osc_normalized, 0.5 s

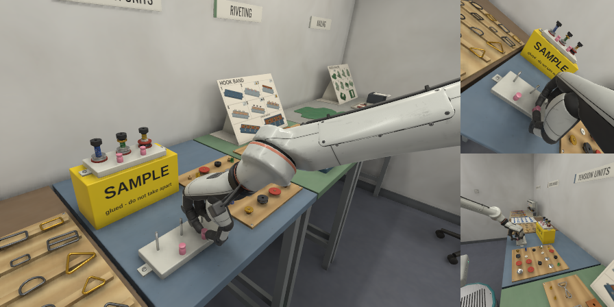R 601 -35 16, 4 -4 -100, 96 -29 5, 2, tips 24 49 154, 25 82 158, 9 63 93, -14 60 83, -31 58 76. Camera 369 363 441, 37 -83 -42, -90 -43 5

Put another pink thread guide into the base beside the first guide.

[0.000, 0.000, 0.000, 0.000, 0.000, 0.000, 0.75, 0.000, -0.068, 0.000, -0.007, 0.077, -0.009, 0.000, -0.004, 0.043, 0.000, -0.007, 0.015, -0.005, -0.003, 0.023]
